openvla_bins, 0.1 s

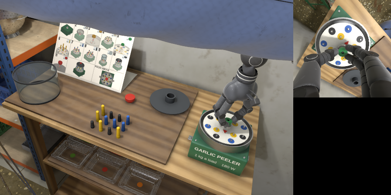R 299 79 879, -7 78 63, -97 9 -21, 17, tips 0 -22 176, 15 18 177, -15 18 177. Camera 752, 7 -78 -63

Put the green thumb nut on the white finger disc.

128 128 127 126 156 151 4 128 128 128 128 128 128 128 128 128
